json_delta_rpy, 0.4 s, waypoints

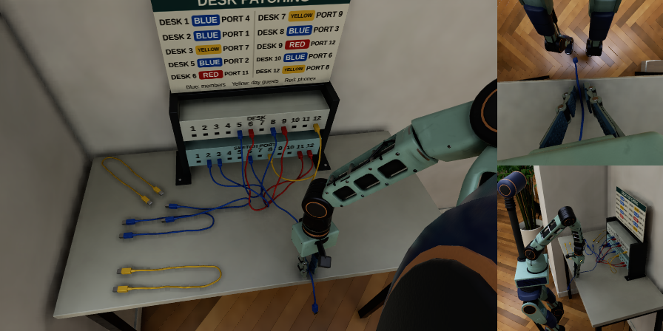R 301 78 23, -16 -6 -99, -36 93 0, 19. Base. Camera -2 252 820, 64 -1 -77, 1 -100 2

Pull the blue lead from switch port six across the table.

{"arm": {"position": {"x": 0.2, "y": 0.0, "z": -2.6}, "rotation": {"roll": 0.0, "pitch": -0.2, "yaw": -0.5}, "grip": 0.00}, "base": {"forward": 0.1, "left": 0.1, "turn_left": 0.0}}
